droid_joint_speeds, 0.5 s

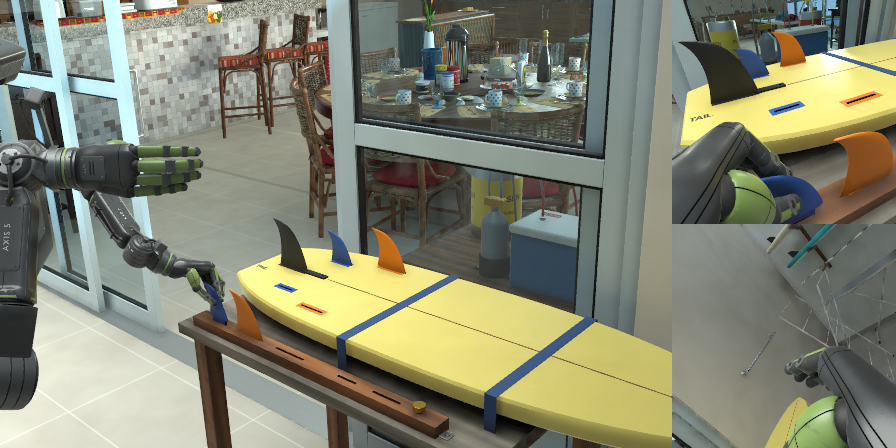R joints 36 59 23 142 48 -90 114, 410 -335 1355, 85 51 -13, 52 -85 11, 96, tips 15 -12 123, 21 106 124, 4 106 125, -13 107 122, -28 104 102. L joints 32 74 -83 118 -25 -46 146, 420 293 828, 41 -40 -82, -84 -51 -18, 1, tips 15 -37 125, 21 -53 126, 4 -53 124, -13 -48 122, -27 -49 109. Torso joints 462. Base. Camera 501 -1487 1630, 12 94 -33, 99 -14 -5

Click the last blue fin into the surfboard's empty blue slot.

[0.00, 0.00, -0.01, 0.00, 0.00, 0.00, 0.00, 0.00, 0.000, 0.000, 0.000, 0.000, 0.000, 0.000, 0.000, 0.000, 0.000, 0.000, 0.000, 0.000, 0.000, 0.000, 0.000, 0.35, 0.13, 0.19, 0.09, 0.77, 0.13, -0.56, 1.00, 0.000, 0.000, -0.002, 0.000, 0.000, 0.000, 0.000, 0.000, 0.000, 0.000, 0.000, 0.000, 0.000, 0.000, 0.000, 0.000, 0.000, 0.000, 0.000]
